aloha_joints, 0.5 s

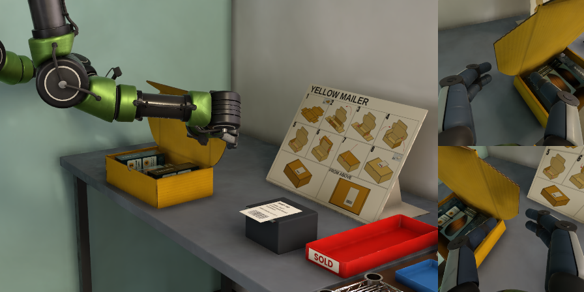R joints 23 1 82 64 -100 9, 540 -202 970, 69 50 -53, 59 -81 0, 49, tips 0 -33 146, 12 32 147, -12 32 147. L joints 19 -1 84 65 -97 11, 541 174 970, 68 -50 -53, -59 -81 0, 65, tips 0 42 146, 12 -41 147, -12 -41 147. Torso joints 801. Base. Camera -445 -1479 1398, 59 76 -27, 79 -61 0
[0.338, -0.011, 1.460, 1.131, -1.685, 0.192, 0.52, 0.000, 0.042, 0.146, 0.012, -0.041, 0.147, -0.012, -0.041, 0.147, 0.409, 0.010, 1.435, 1.121, -1.741, 0.158, 0.38, 0.000, -0.033, 0.146, 0.012, 0.032, 0.147, -0.012, 0.032, 0.147, 0.801, 0.000, 0.000, 0.000]

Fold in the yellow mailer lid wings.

[0.306, 0.042, 1.434, 1.119, -1.702, 0.321, 0.52, 0.000, 0.042, 0.146, 0.012, -0.041, 0.147, -0.012, -0.041, 0.147, 0.358, 0.055, 1.416, 1.110, -1.741, 0.292, 0.50, 0.000, -0.041, 0.146, 0.012, 0.040, 0.147, -0.012, 0.040, 0.147, 0.801, 0.000, 0.000, 0.000]
